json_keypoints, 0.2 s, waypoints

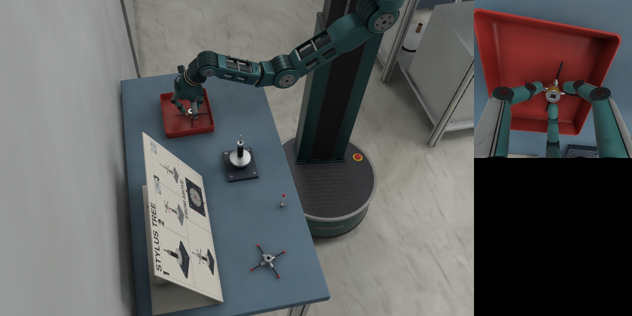R 142 -595 31, 0 0 -100, 23 97 0, 41, tips 0 -28 152, 24 14 152, -25 15 152. Base. Camera 1252 -513 1254, -59 4 -81, 6 100 1
{"arm": {"points": [141.9, -595.1, 150.6, 135.0, -624.1, 30.5, 148.8, -565.1, 30.8], "thumb": [0.0, -28.5, 152.1], "index": [24.4, 14.1, 152.0], "middle": [-25.3, 14.6, 152.1]}, "base": [0.0, 0.0, 0.000]}

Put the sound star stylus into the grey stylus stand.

{"arm": {"points": [142.0, -594.2, 152.5, 135.1, -623.6, 32.4, 149.0, -564.0, 32.6], "thumb": [0.0, -28.0, 152.0], "index": [24.7, 14.2, 152.0], "middle": [-25.2, 15.1, 152.1]}}
